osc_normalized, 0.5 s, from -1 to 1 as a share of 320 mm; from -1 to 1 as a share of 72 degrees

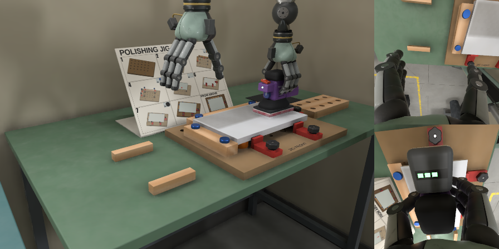R 422 -111 146, -2 -1 -100, -86 51 1, 46, tips 0 -34 145, 23 29 146, 0 29 147, -23 30 147. L 570 270 243, 0 0 -100, -51 -86 0, 126, tips 0 76 145, 23 -74 146, 0 -74 147, -23 -74 147. Base. Camera 305 958 405, 36 -86 -36, -92 -39 0

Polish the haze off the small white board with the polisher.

[0.060, 0.097, -0.004, 0.000, 0.000, 0.000, 0.51, 0.000, 0.000, 0.000, 0.000, 0.000, 0.000, 0.000, 0.000, 0.000, 0.000, 0.000, 0.000, 0.000, -0.003, 0.000, 0.000, 0.002, -0.001, -1.00, 0.000, 0.000, 0.000, 0.000, 0.000, 0.000, 0.000, 0.000, 0.000, 0.000, 0.000, 0.000, 0.000, -0.001, -0.001]
